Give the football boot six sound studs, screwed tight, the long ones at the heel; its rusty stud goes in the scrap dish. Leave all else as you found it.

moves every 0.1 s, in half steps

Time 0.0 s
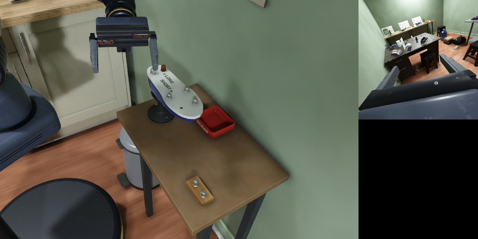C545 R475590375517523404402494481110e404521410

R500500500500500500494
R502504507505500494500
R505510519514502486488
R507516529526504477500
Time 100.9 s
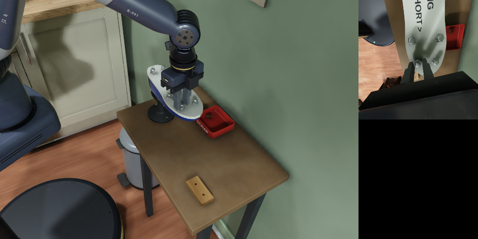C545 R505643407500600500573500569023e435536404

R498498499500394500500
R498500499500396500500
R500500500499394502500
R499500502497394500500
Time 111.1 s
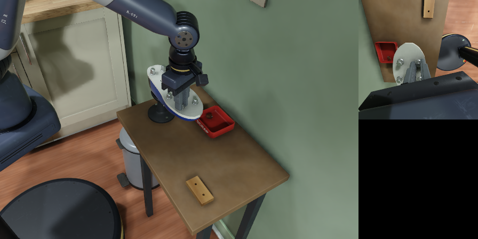C545 R505644407500600500430500429014e435536404

R500498503502610501500
R500498503502610501500
R500500503503606500500
R500500503501608498500
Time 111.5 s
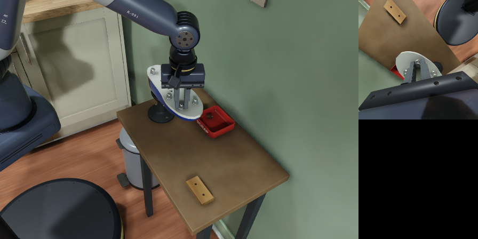C545 R505644407500600500400500502014e436537404

R499500502503608500500
R499500502503610500500
R499500502503608500500
R499500502502606501500
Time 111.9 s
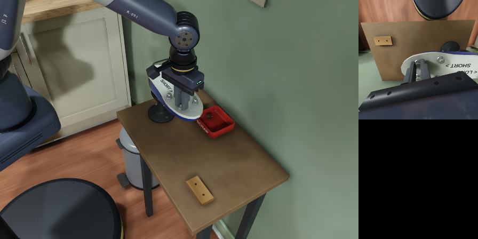C545 R505644407500600500433500574014e436536404

R499500502502606501500
R499500502503608500500
R499500502503608500500
R499500502503608500500
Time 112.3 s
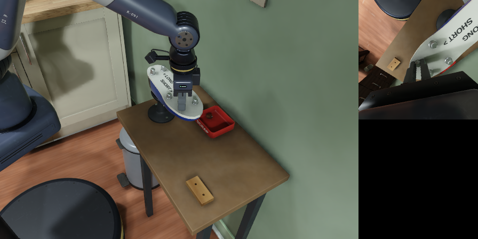C545 R505644407500600500507500600014e436537404

R497500503503608500500
R499500504503606500500
R499500504503608500500
R499500504503606500500
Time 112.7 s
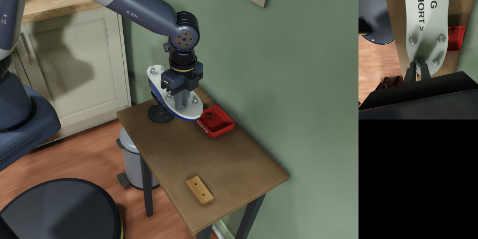C545 R505644407500600500577500564014e436536404

R499500504503608500500
R500500503503604500500
R500500503503606500500
R500500503503606500500
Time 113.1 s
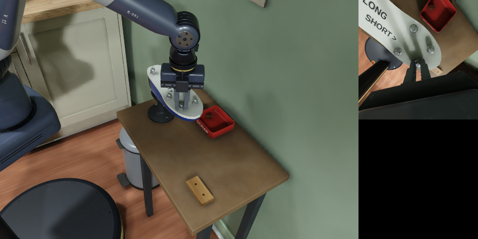C545 R505644407500600500600500498014e436537404

R500500503503606500500
R500500503501608498500
R500500503501602498500
R500500503501566498500
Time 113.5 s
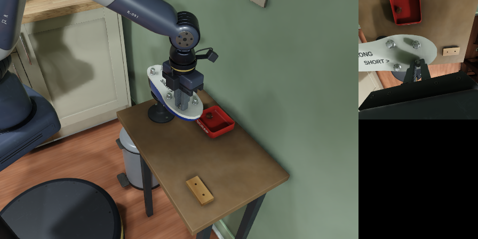C545 R505644407500600500562500422014e436537404

R500500503501526498500
hold
hold
R499500502500500500500
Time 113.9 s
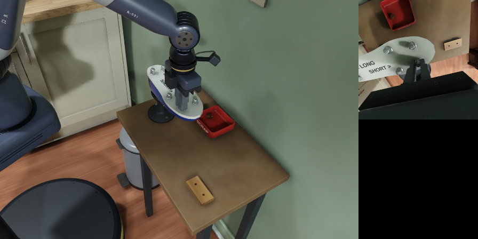C545 R505644407500600500552500415014e436537404

hold
hold
hold
R500500500500498500510
R500500500500498500509
